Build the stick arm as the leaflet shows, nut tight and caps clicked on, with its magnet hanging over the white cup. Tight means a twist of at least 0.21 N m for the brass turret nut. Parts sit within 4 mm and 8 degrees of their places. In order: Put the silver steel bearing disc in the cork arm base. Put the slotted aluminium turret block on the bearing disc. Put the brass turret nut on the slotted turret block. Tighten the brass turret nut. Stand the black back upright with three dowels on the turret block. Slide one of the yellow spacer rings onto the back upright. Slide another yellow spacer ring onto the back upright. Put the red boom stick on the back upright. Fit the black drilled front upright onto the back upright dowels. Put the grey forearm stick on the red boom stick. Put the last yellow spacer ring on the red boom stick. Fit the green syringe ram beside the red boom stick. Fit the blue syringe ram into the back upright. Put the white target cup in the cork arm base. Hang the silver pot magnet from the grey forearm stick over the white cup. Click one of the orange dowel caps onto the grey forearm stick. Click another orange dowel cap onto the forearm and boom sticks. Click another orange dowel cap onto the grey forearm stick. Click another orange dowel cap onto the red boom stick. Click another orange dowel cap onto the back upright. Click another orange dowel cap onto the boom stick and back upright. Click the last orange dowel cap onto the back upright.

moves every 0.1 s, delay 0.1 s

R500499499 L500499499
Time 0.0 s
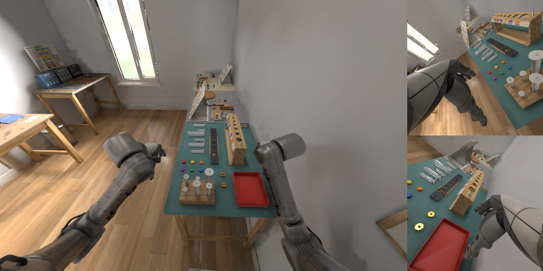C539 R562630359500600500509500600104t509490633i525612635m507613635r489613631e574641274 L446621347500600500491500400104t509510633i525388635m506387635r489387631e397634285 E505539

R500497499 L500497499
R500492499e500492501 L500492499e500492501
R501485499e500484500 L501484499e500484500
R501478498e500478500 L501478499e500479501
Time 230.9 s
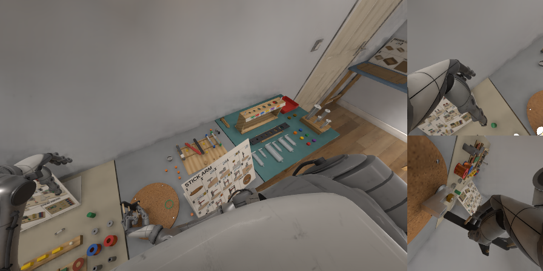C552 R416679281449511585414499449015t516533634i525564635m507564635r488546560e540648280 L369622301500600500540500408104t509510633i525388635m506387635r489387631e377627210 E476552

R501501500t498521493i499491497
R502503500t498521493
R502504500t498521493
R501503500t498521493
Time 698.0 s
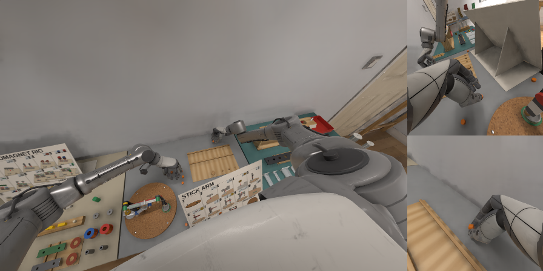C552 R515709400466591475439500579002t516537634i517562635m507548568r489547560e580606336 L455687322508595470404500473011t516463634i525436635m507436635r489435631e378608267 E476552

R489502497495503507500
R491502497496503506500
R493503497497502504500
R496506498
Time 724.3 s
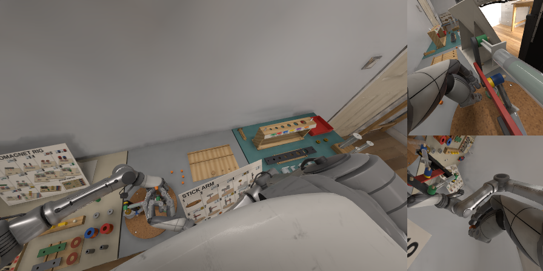C552 R452633287464487592407498464006t517538634i526560635m506561635r489546560e564643296 L438694300508595470403500475011t516463634i525436635m507436635r489435631e366608247 E476552

R484541476505502482500t497508498
R492545481503504481500t497508498
R498546485501506482500t497508498e492507470
R503547489500506482500t497508498
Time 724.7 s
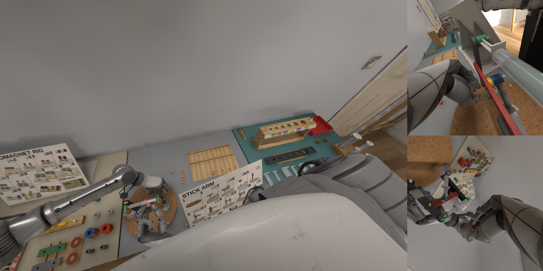C552 R444651277465488593409525468006t517538634i526560635m506561635r489546560e556647282 L439694300508595470403500475011t516463634i525436635m507436635r489435631e366608248 E476552

R506547492500507482500t497508498
R508547494500507482500t497508497
R507546494500506482500t497508497
R506546496500505482500t497508497e489501480
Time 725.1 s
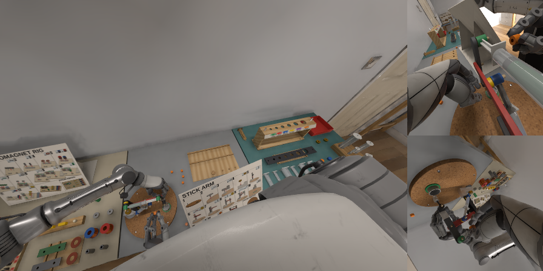C552 R446674274473495596417552479006t517538634i526560635m506561635r489546560e553650267 L438694300508595470403500475011t516463634i525436635m507436635r489435631e366608248 E476552

R505544500501504482500t497507498
R503538507502501482500t497507498
R502530514502499483500t496507498
R499517519501499489500t496508497
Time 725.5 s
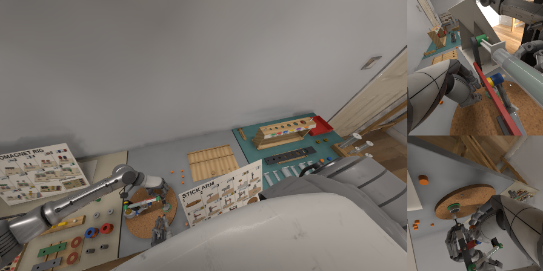C552 R448691274477498597431570485006t517538634i526560635m506561635r489546560e549650263 L438694300508595470403500475011t516463634i525436635m507436635r489435631e366608248 E476552

R497505520t496508497
R498499513t496508497
R500499504t496507498
Rt496507498
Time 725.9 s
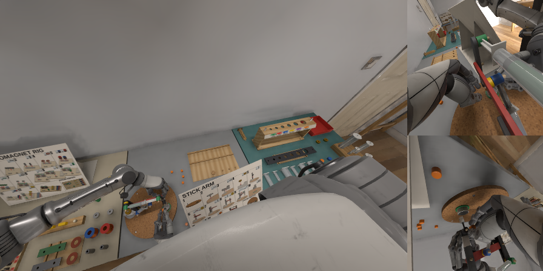C552 R447695281476500597438577485006t517538633i526560635m506561635r489546560e547650265 L439694300508595470403500475011t516463634i525436635m507436635r489435631e366608248 E476552

Rt496507498
Rt496508497
Rt496508497
Rt496508498
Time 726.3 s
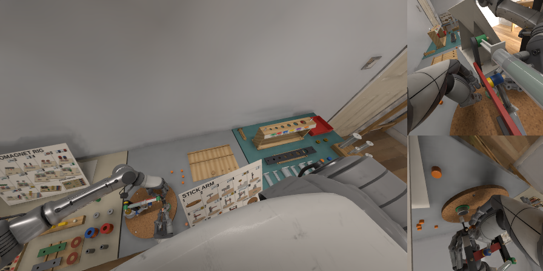C552 R446695282476500597438577485006t517538634i526560635m506561635r489546560e547650265 L438694300508595470403500475011t516463634i525436635m507436635r489435631e366608248 E476552

Rt496507498
Rt496507498
Rt496508497
Rt496508497 L502500500
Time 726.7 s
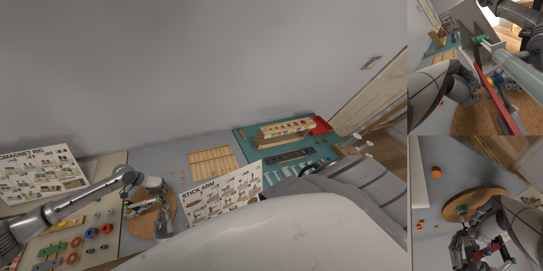C552 R446695282476500597438577485006t517538634i526560635m506561635r489546560e547650265 L438694300508595470403500475011t516463634i525436635m507436635r489435631e366608248 E476552

R502500500t496508497
Rt496507498
Rt496507498
Rt496507498
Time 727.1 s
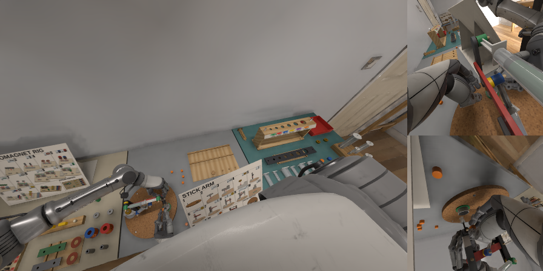C552 R447695282476500597438577485006t517538633i526560635m506561635r489546560e547650265 L439695300508595470403500475011t516463634i525436635m507436635r489435631e366608248 E476552

Rt496508498
R502500502t496508498 L502499499
R503501507500499500500t496508498 L504499497
R503501508t496508497 L504499496
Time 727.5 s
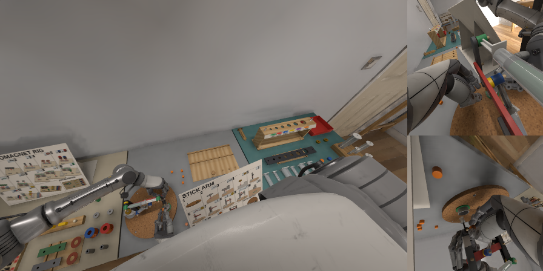C552 R447696282476500597438577485006t517538634i526560635m506561635r489546560e548650266 L439694300508595470403500475011t516463634i525436635m507436635r489435631e366608248 E476552

R502500505t496508497
R501500501t496507497
Rt496507498
R500499499t496507498
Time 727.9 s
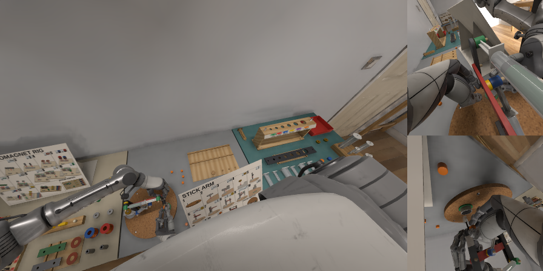C552 R447696284475500597438577484006t517538633i526560635m506561635r489546560e548650267 L439694299508595470403500475011t516463634i525436635m507436635r489435631e366608247 E476552

Rt496508498
R501498500t496508497
R502498501t496508497
Rt496507497
